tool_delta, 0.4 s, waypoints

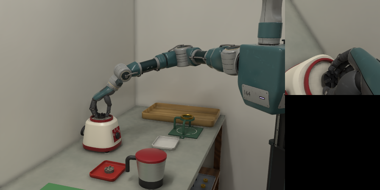R -194 423 1367, 1 100 0, -100 1 -9, 32, tips 14 23 124, 21 71 126, 4 70 126, -13 69 121, -28 72 110. Base. Camera 579, 0 23 97, 100 0 0

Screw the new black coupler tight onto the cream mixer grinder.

R500500500500500559484t502513498i499492499m500496499r500496500l500495500 B500500500
